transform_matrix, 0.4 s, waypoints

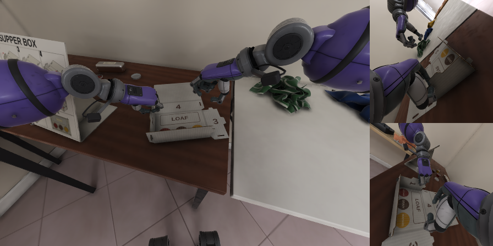R 506 -101 919, 10 14 -99, 50 85 17, 17, tips 17 25 106, 17 70 107, 6 43 74, -10 40 66. L 535 78 850, 34 -14 -93, -7 98 -17, 0, tips 17 -34 107, 20 -48 105, 6 -45 63, -10 -44 55. Base. Head -5 50. Camera 196 -7 1175, 64 -6 -77, -9 -100 0
right matrix: -0.863 0.496 0.096 0.506 0.505 0.852 0.139 -0.101 -0.013 0.168 -0.986 0.919; gripper: 0.017; thumb: 0.017 0.025 0.106; index: 0.017 0.070 0.107; middle: 0.006 0.043 0.074; ring: -0.010 0.040 0.066
left matrix: -0.938 -0.074 0.340 0.535 -0.128 0.982 -0.138 0.078 -0.323 -0.173 -0.930 0.850; gripper: 0.000; thumb: 0.017 -0.034 0.107; index: 0.020 -0.048 0.105; middle: 0.006 -0.045 0.063; ring: -0.010 -0.044 0.055
base: 0.000 0.000 0.000
head: -0.088 0.872

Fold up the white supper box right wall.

right matrix: -0.975 0.220 0.042 0.522 0.224 0.964 0.146 -0.137 -0.009 0.151 -0.988 0.883; gripper: 0.016
left matrix: -0.939 -0.074 0.336 0.534 -0.126 0.983 -0.136 0.079 -0.320 -0.170 -0.932 0.846; thumb: 0.021 -0.042 0.103; index: 0.022 -0.038 0.097
